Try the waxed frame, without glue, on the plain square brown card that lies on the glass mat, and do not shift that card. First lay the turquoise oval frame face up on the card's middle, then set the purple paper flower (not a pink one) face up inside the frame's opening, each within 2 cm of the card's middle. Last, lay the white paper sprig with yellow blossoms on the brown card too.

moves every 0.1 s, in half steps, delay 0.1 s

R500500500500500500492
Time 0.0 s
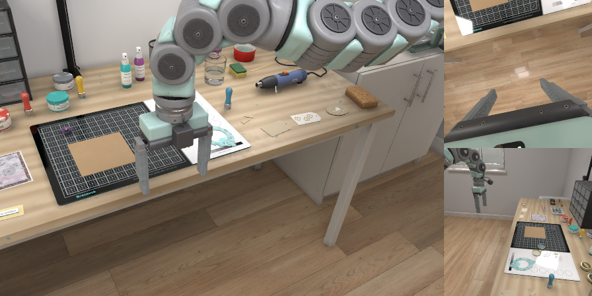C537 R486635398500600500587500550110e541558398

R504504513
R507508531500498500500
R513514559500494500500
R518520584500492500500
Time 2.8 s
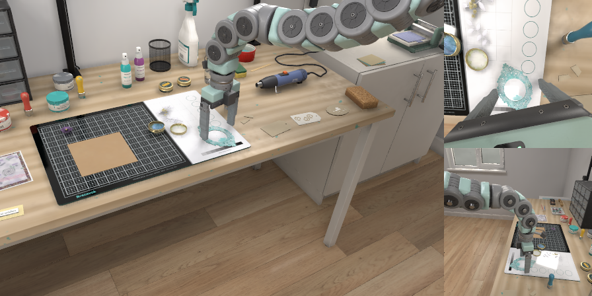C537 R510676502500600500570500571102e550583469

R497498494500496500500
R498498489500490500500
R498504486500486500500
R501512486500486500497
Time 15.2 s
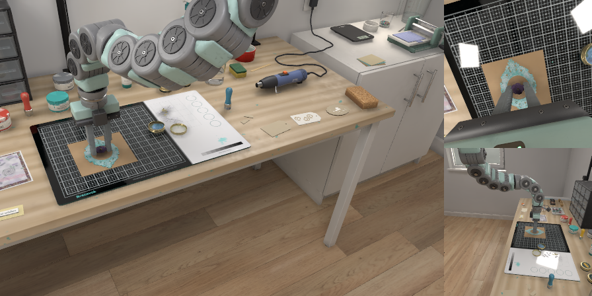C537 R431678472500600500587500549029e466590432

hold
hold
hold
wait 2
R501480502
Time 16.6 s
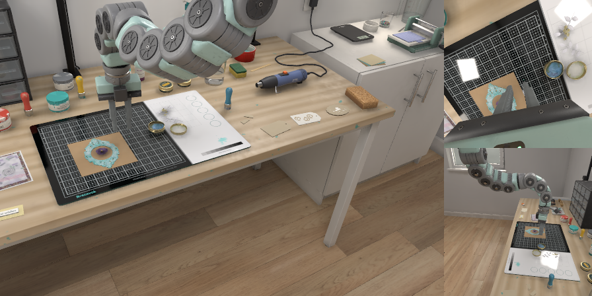C537 R445670494499600500596501528026e471589448

R556500589502526499500
R559500589502526499500
R556498589500526500500
R555500587500524500500
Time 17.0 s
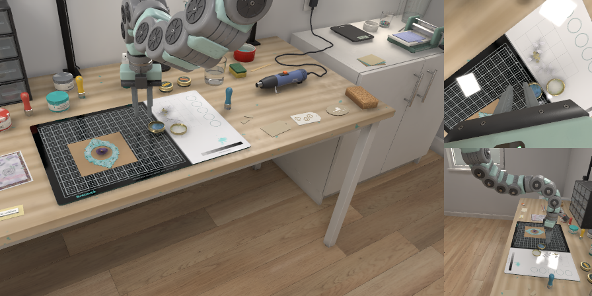C537 R455670511500600500599500512026e475589460

R551504580500522500500
R540514561500518500500
R526522541500512500500
R510522518
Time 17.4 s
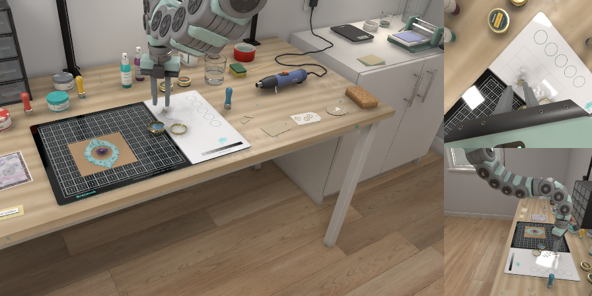C537 R466671527500600499600500495026e480588475

R504516502
R499508498
hold
hold
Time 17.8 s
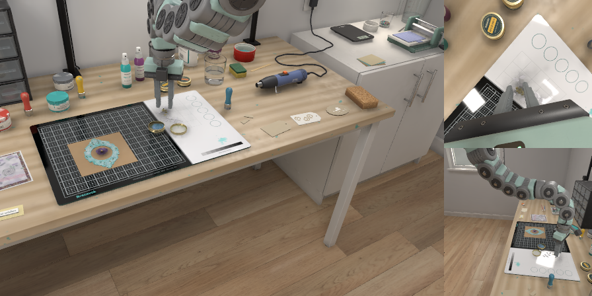C537 R467675529500600499600500493026e482589478

hold
R500506500
R500514500501498502500
R502516499
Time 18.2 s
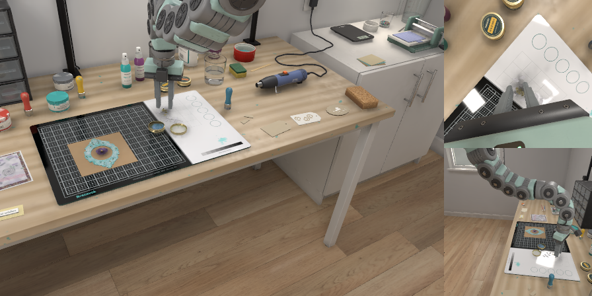C537 R467676530500600500600500494026e482589478

R502512499
R501508502
hold
hold
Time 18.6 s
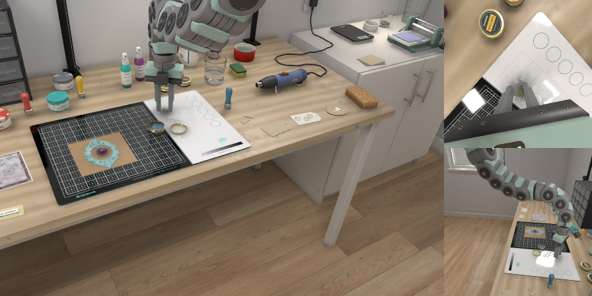C537 R467678530499600500600501494026e483590479

R500500497499500498490
hold
R500500500
hold
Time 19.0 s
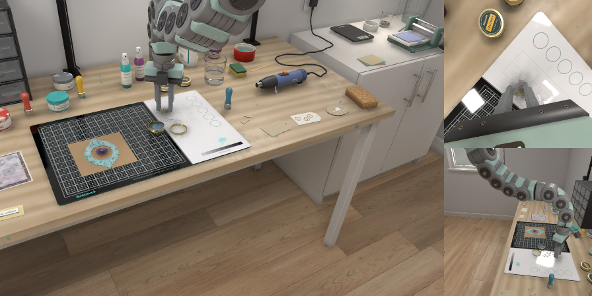C537 R467678530500600500600500494026e483590479

hold
hold
hold
hold
hold
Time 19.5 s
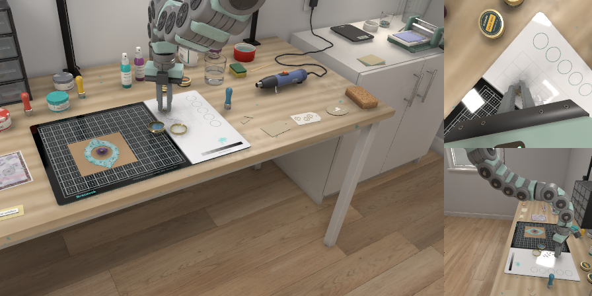C537 R467678530500600500600500494016e483590479

hold
R500502500500500500497
hold
hold
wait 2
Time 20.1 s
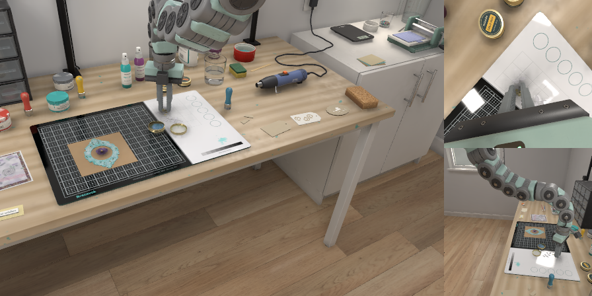C537 R468678530500600499600500494014e483590479

hold
R500484497
R498466491500498500500
R488460471503492500500
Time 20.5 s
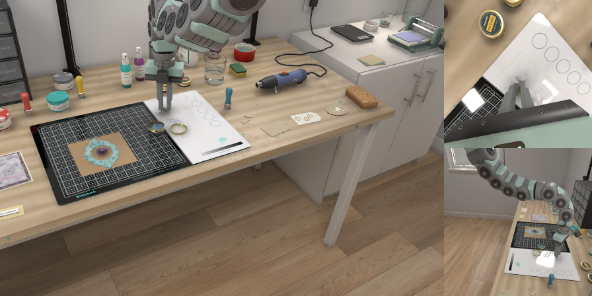C537 R468675529500600499600500494014e483589478

R477464443500486500500e475496435
R470480414499480498500e471500419
R466492410500478500500
R467502401499476498500
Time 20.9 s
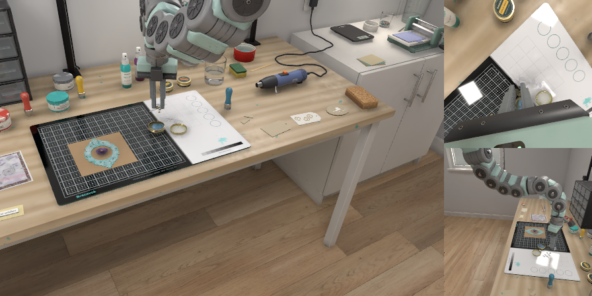C537 R462669514499600500600501508014e478589461

R467502401499476498500
R465502403500476500500
R467502401500476500500
R466500407500476500500
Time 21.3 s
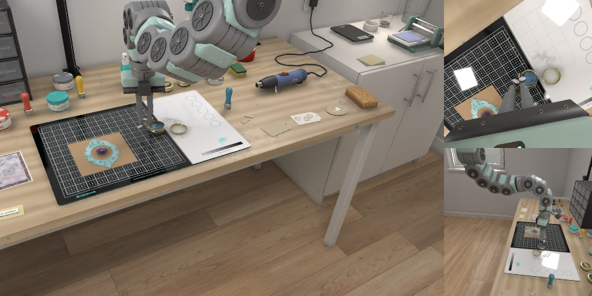C537 R455669493499600501597500525014e476590442

R467502404499476498500
R466504407499478498500
R467506414500480500500
R480516435500484500500
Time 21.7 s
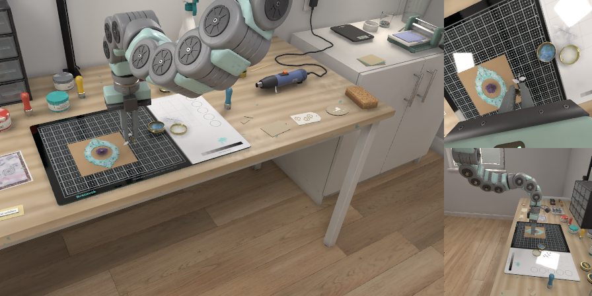C537 R448670474500600501591500541014e476590427

R487524458498490501500
R493522483
R496514495
R498506501500500500500
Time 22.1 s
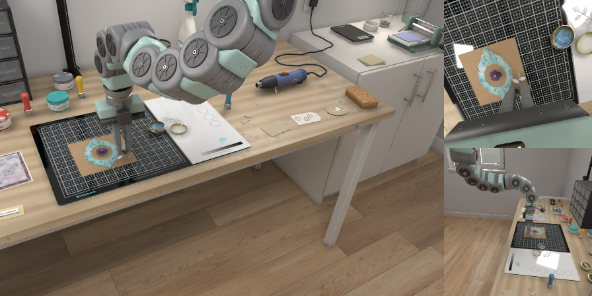C537 R446674468500600500589500545013e477591423

hold
R500500500
hold
R500500500
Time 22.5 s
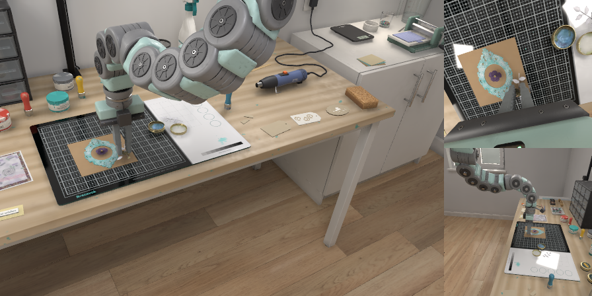C537 R446674468500600500589500545013e477591424

hold
R498502501
R500514500
R500520500500498500510
R502514499
hold
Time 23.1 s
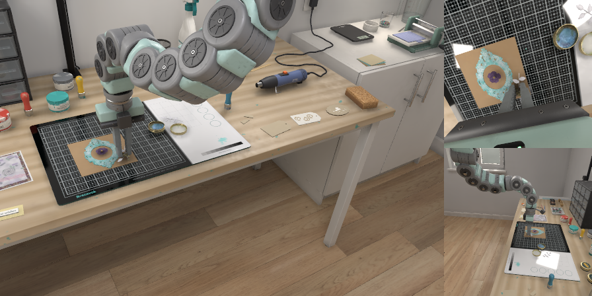C537 R446677468500600500589500545013e477592424

hold
hold
hold
hold
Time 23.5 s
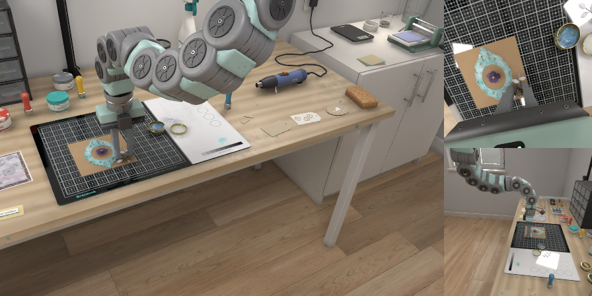C537 R446677469500600500589500545023e477592424

hold
R500484500
R500462500500500500540
R500438500500500500540
R497422500500500500540
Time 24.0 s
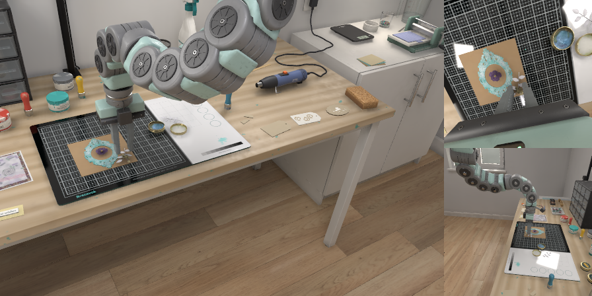C537 R447672468500600500589500545023e477591424

R497414500500500500540e477458489
R498418501499500498540e464448483
R500436497499500498540e464454486
R500456500499500498540e472464490
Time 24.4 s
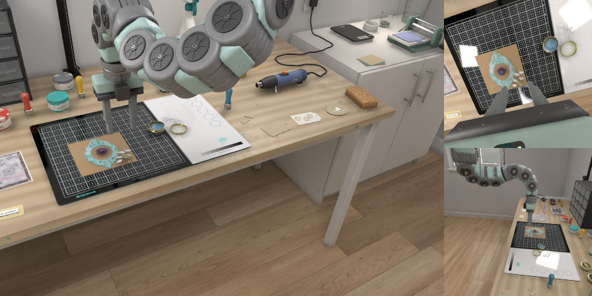C537 R446653469499600500589501545058e472580420

R502480499499500498540e483480496
R500494500499500498540
R502500499500500497534
hold
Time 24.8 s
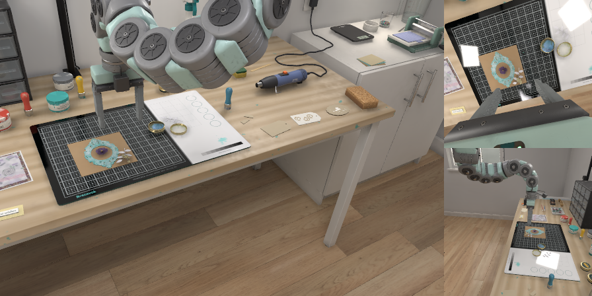C537 R446650469500600500589500545094e470577419

R500500500500500500500
hold
hold
hold
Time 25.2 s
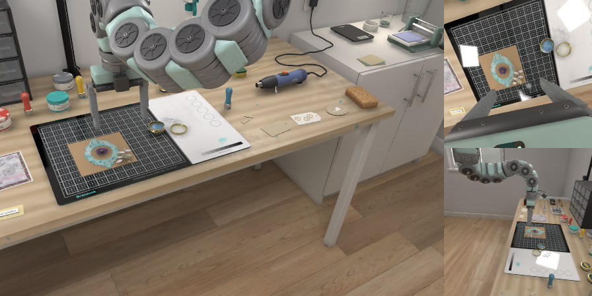C537 R446650469500600500589500545110e470577419

hold
hold
hold
hold
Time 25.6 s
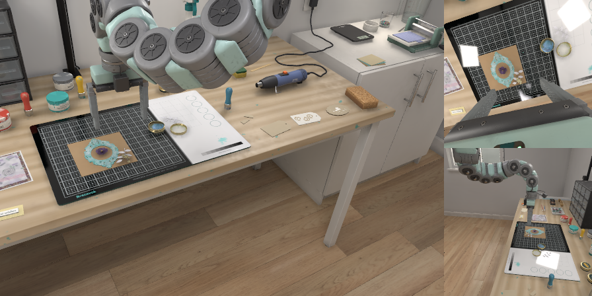C537 R446650469500600500589500545110e470577419

hold
hold
hold
hold
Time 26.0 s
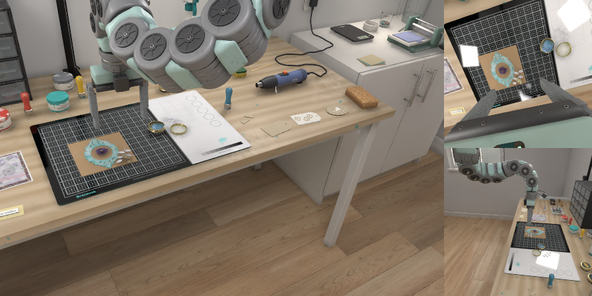C537 R446650469500600500589500545110e470577419

done
